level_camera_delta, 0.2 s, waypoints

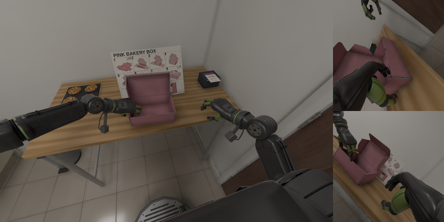R 189 436 384, -28 84 46, -45 -53 72, 35, tips 15 22 124, 24 72 125, 7 71 125, -10 40 67, -21 39 60. L -190 504 439, -7 89 46, -96 6 -27, 59, tips 15 -9 124, 23 -84 125, 6 -83 125, -10 -41 66, -21 -39 59. Base. Head -17 48. Camera 1422, 0 74 67, 100 0 0

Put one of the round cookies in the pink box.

R500500500500500500499t500500500i500500500m500500500r500500500l501500500 L498475493496501496501t500500500i500500500m500500500r500500500l500500500 B500500500
